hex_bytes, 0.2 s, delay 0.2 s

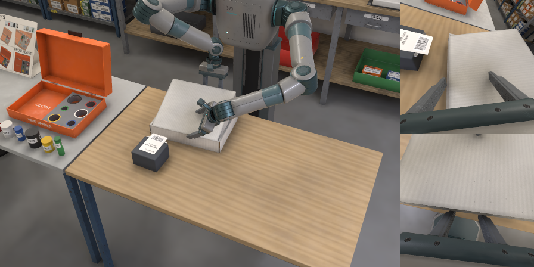R 18 1305 1742, -5 99 -12, -93 0 37, 60. L -66 1288 1523, -49 69 53, 34 -40 85, 115. Base. Camera 2183, -2 66 75, 100 3 0

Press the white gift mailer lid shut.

8068007FD80080080087F7F47FF80C8247F982019C800800800
